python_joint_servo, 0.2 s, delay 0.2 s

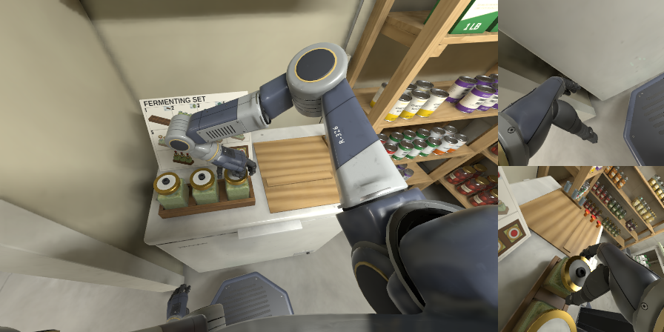R joints -4 104 -119 75 103 -103 164, 455 -60 1002, -1 0 -100, -5 -100 0, 90, tips 15 -6 124, 23 99 126, 6 100 125, -10 39 64, -22 39 57. L joints 87 -21 7 51 56 -50 -139, 171 237 521, 0 0 -100, -100 1 0, 96, tips 15 12 123, 21 -106 124, 4 -106 125, -13 -107 122, -28 -104 102. Torso joints 629. Base. Head -14 52. Camera 106 -18 1483, 60 -15 -79, -25 -97 0
right.servo_j([-0.066, 1.823, -2.078, 1.303, 1.799, -1.797, 2.858])
right.gripper.move(0.090)
right.move_thumb(0.015, -0.006, 0.124)
right.move_index(0.023, 0.099, 0.126)
right.move_middle(0.006, 0.100, 0.125)
right.move_ring(-0.010, 0.039, 0.064)
right.move_little(-0.022, 0.039, 0.057)
left.servo_j([1.519, -0.367, 0.115, 0.895, 0.986, -0.868, -2.425])
left.gripper.move(0.096)
left.move_thumb(0.015, 0.012, 0.123)
left.move_index(0.021, -0.106, 0.124)
left.move_middle(0.004, -0.106, 0.125)
left.move_ring(-0.013, -0.107, 0.122)
left.move_little(-0.028, -0.104, 0.102)
torso.move(0.629)
base.move(0.000, 0.000, 0.000)
head.move(-0.250, 0.901)

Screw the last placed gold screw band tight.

right.servo_j([0.037, 1.911, -2.065, 1.650, 1.492, -1.587, 2.489])
right.gripper.move(0.091)
right.move_thumb(0.014, -0.007, 0.124)
right.move_middle(0.007, 0.100, 0.125)
right.move_ring(-0.010, 0.040, 0.065)
right.move_little(-0.022, 0.039, 0.059)
left.servo_j([1.519, -0.372, 0.114, 0.904, 0.984, -0.869, -2.420])
torso.move(0.627)
head.move(-0.248, 0.900)
